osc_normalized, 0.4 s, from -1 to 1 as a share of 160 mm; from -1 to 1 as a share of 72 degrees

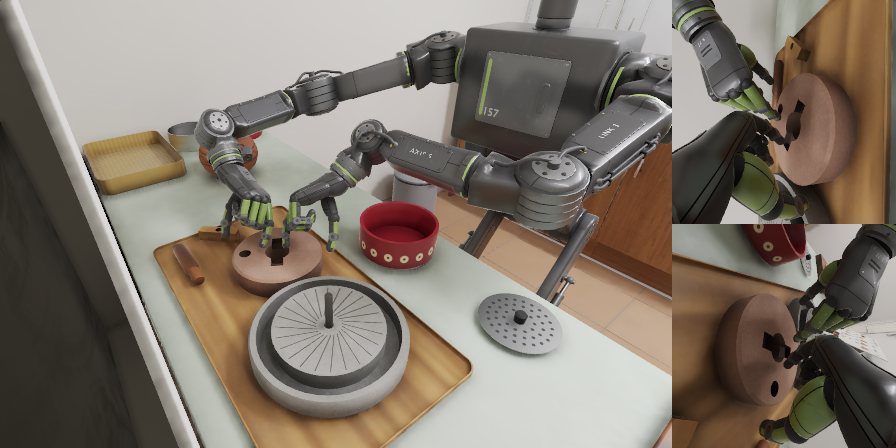R 617 -242 71, 48 24 -84, -44 90 0, 48, tips 15 4 124, 15 89 126, 6 44 74, -10 40 66, -21 39 60. L 542 -134 76, 42 33 -84, -65 76 -3, 47, tips 15 -4 124, 15 -89 126, 6 -44 74, -10 -40 67, -22 -39 60. Base. Camera 884 337 503, -55 -63 -55, -75 66 -1

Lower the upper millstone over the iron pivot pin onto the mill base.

[-0.051, 0.037, -0.037, 0.004, 0.001, -0.017, 0.01, 0.000, 0.000, 0.000, 0.000, 0.000, 0.000, 0.000, 0.000, 0.000, 0.000, 0.000, 0.000, 0.000, 0.000, 0.000, 0.020, -0.034, -0.061, 0.007, 0.005, -0.003, 0.02, 0.000, 0.000, 0.000, 0.000, 0.000, 0.000, 0.000, 0.000, 0.000, 0.000, 0.000, 0.000, 0.000, 0.000, 0.000, 0.000, 0.000, 0.000]
